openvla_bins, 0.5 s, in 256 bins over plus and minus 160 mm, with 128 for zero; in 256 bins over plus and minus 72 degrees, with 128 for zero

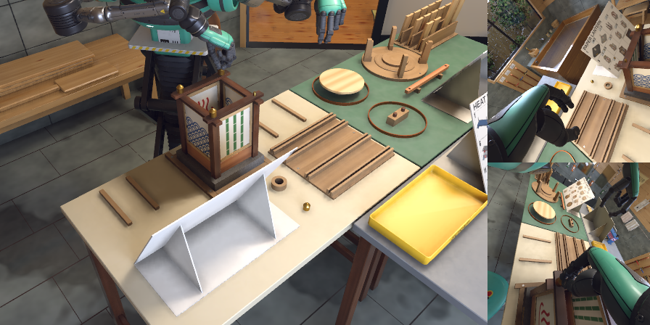R -68 -291 1332, 0 73 68, 98 -13 14, 0, tips 15 41 125, 24 50 126, 6 52 124, -10 40 64, -22 40 57. L 224 -369 1296, -1 74 67, -11 -67 73, 36, tips 15 -21 124, 24 -72 125, 6 -72 126, -10 -40 66, -21 -39 60. Base. Camera 980, 1 -74 -67

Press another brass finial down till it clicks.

131 118 118 128 129 127 0 128 128 128 128 128 128 128 128 128 128 128 128 128 128 128 128 128 128 128 128 128 97 128 128 128 128 128 128 128 128 128 128 128 128 128 128 128 128 128 128
